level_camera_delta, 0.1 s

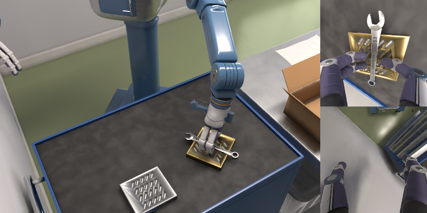R -539 681 862, 0 100 -1, 96 0 -27, 126, tips 0 -75 146, 12 74 147, -12 74 147. L 131 818 637, -12 97 -22, 48 25 84, 28, tips 0 23 127, 12 -21 131, -12 -22 131. Camera 839, -2 71 70, 100 2 0

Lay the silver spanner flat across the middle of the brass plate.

R501501499500500500500 L501503498499500500511t500510505i500500500m500499500
